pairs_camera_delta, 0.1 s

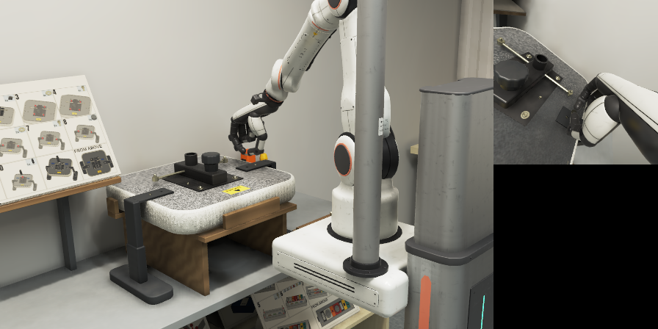R 2 -29 1777, 0 95 30, -71 -21 67, 0, tips 25 50 155, 26 82 157, 9 63 93, -14 60 83, -31 58 75. Base. Camera 748, -3 -96 -27

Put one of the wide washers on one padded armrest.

position x=+0 y=+3 z=+1 grip=-1 thumb thumb_x=+0 thumb_y=+4 thumb_z=-2 index index_x=+1 index_y=-3 index_z=-2 middle middle_x=+0 middle_y=+0 middle_z=+1 ring ring_x=+0 ring_y=+0 ring_z=-1 little little_x=+1 little_y=+0 little_z=+1 | base forward=+0 left=+0 turn_left=+0.0
